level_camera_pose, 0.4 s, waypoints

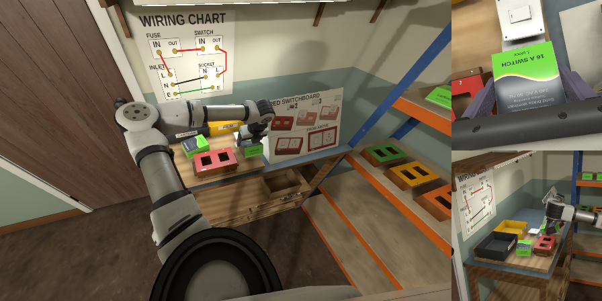R 106 494 506, -8 94 33, 97 -1 26, 86. Base. Camera 600, 0 74 67, 100 0 0
R527623376492594533597499526086 B500500500

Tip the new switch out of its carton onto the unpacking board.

R530623364490592538597499526081
